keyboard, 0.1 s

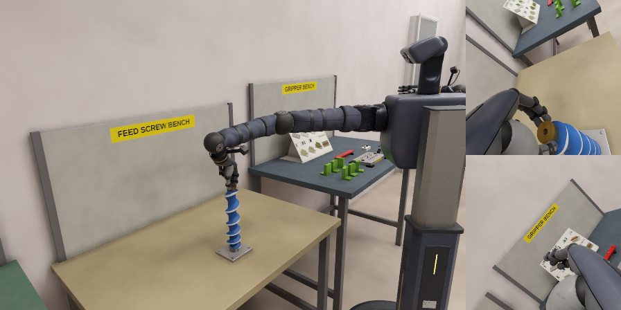R 850 137 1575, -99 5 13, 12 -5 99, 96, tips 15 -12 123, 21 106 124, 4 106 125, -13 107 122, -28 104 102. L -26 437 1135, 0 100 0, -33 0 -94, 27, tips 16 -26 124, 24 -68 125, 6 -68 125, -10 -43 56, -22 -42 51. Camera 731, -1 27 96, 100 4 0

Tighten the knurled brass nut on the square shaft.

L> x15 thumb 0 1 0
